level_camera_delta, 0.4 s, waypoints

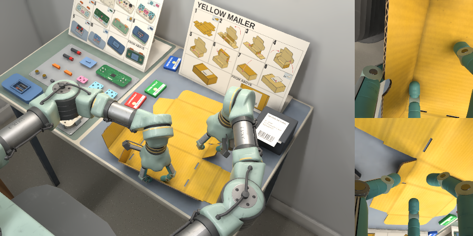R 103 944 667, -24 96 15, -84 -28 46, 45, tips 0 -31 146, 26 15 147, -26 15 147. L -75 999 580, -9 100 -3, -21 1 98, 61, tips 0 71 147, 14 -8 146, -26 -14 143. Base. Camera 1015, 0 78 63, 100 0 0

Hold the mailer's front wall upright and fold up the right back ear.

R494502503500500503494t500509497i500500500m500500500 L497512496495501502515t500501500i500500500m491478503 B500500500
